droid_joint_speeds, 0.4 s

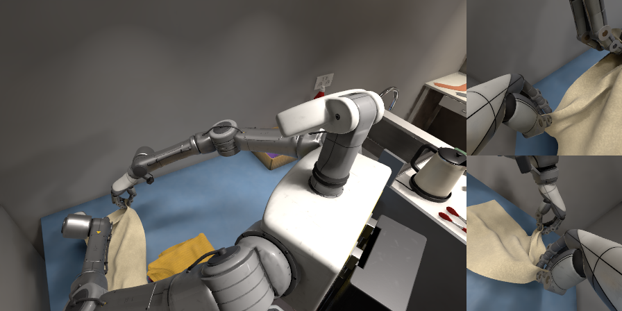R joints 74 9 -86 45 101 -34 -25, 752 96 146, 0 0 -100, 42 91 -1, 1, tips 18 46 131, 26 63 135, 7 62 134, -11 59 131. L joints 42 37 -55 68 36 -38 34, 783 267 103, 7 -1 -100, -97 23 -7, 0, tips 18 -47 132, 24 -64 136, 7 -64 135, -11 -57 132. Torso joints 906. Base. Camera -17 428 1081, 44 -61 -66, -78 -62 5

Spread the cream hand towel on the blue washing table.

[0.14, 0.15, -0.03, 0.27, -0.06, -0.04, 0.24, 1.00, 0.000, 0.000, 0.000, 0.000, 0.000, 0.000, 0.000, 0.000, 0.000, 0.000, 0.000, 0.000, 0.12, 0.23, 0.06, 0.41, 0.15, -0.39, 0.12, 1.00, 0.000, 0.000, 0.000, 0.000, 0.000, 0.000, 0.000, 0.000, 0.000, 0.000, 0.000, 0.000, -0.001, 0.000, 0.000, 0.000]
